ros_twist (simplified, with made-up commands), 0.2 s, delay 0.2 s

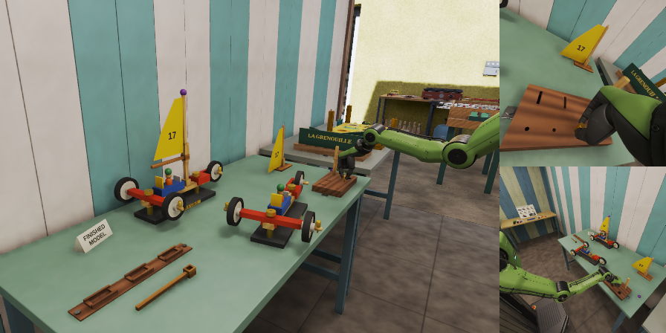R 672 -313 54, 0 0 -100, 92 -39 0, 1, tips 15 35 124, 16 59 125, 7 44 64, -10 41 57. Base. Camera 230 957 493, 56 -77 -31, -80 -60 3

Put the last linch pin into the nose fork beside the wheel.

twist: {linear: {x: 0.002, y: 0.004, z: 0.069}, angular: {x: 0.00, y: 0.00, z: -0.02}}
gripper: {position: 0.000}
thumb: {thumb_x: 0.000, thumb_y: 0.000, thumb_z: 0.000}
index: {index_x: 0.000, index_y: 0.000, index_z: 0.000}
middle: {middle_x: 0.000, middle_y: 0.000, middle_z: 0.000}
ring: {ring_x: 0.000, ring_y: 0.000, ring_z: 0.000}
cmd_vel: {linear: {x: 0.000, y: 0.000}, angular: {z: 0.00}}
